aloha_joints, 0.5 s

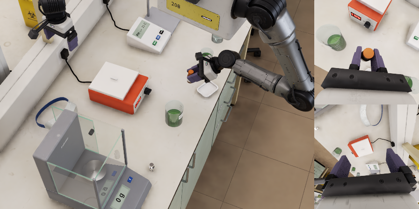R joints -28 129 8 130 104 -50 47, 375 -357 1326, 0 0 -100, 0 -100 0, 94. L joints -5 37 -97 124 129 48 56, 47 -4 1045, 43 -69 -58, -85 -53 0, 27. Torso joints 650. Base. Camera 1196 601 2527, -51 -34 -79, -56 83 0
[-0.080, 0.652, -1.689, 2.162, 2.248, 0.832, 0.972, 0.29, -0.492, 2.246, 0.136, 2.264, 1.812, -0.875, 0.827, 1.00, 0.650, 0.000, 0.000, 0.000]

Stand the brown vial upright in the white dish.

[-0.026, 0.870, -1.814, 2.116, 2.144, 0.487, 0.966, 0.23, -0.491, 2.246, 0.135, 2.265, 1.812, -0.876, 0.827, 1.00, 0.650, 0.000, 0.000, 0.000]
